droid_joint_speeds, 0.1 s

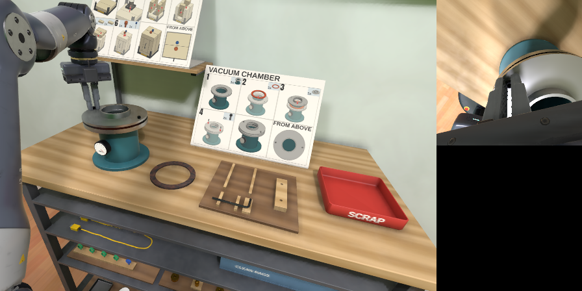R joints -11 38 44 0 98 -32, 587 102 159, 0 0 -100, 68 -74 0, 8. Torso joints 326. Base. Camera -46 -267 405, 88 -2 -48, 2 -100 8

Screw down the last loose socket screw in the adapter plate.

[0.02, -0.02, 0.03, 0.05, -0.04, 2.15, 1.00, 0.000, 0.000, 0.000, 0.00]
